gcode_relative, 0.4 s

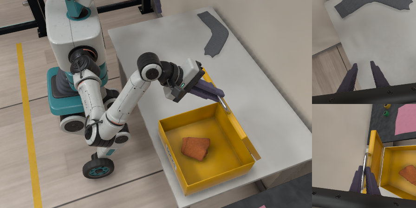R 443 -573 397, 80 -15 -58, -59 -4 -81, 12. L 498 280 124, 20 -4 -98, -21 -98 0, 42. Base. Camera 110 -1053 1107, 16 57 -81, 96 -27 0

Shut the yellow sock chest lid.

T1 G91 G1 X-75.2 Y-5.8 Z-56.4 A-0.3 B6.4 C-0.1 S9.2
